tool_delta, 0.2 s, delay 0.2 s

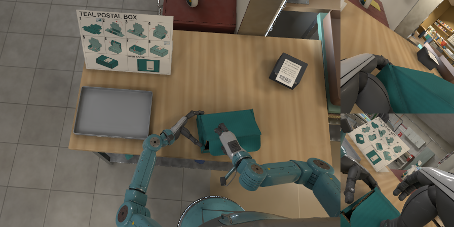R 195 1093 250, -11 93 34, -30 -36 88, 53, tips 15 12 124, 21 80 125, 4 80 125. L 138 1182 314, 97 20 -15, -10 -24 -97, 96, tips 15 28 114, 21 -121 115, 4 -121 116. Base. Camera 1249, 0 95 31, 100 0 0

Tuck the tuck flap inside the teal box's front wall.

R494513518490501500497t501502500i500500500m500500500 L500500500t500501500i500500500m500500500
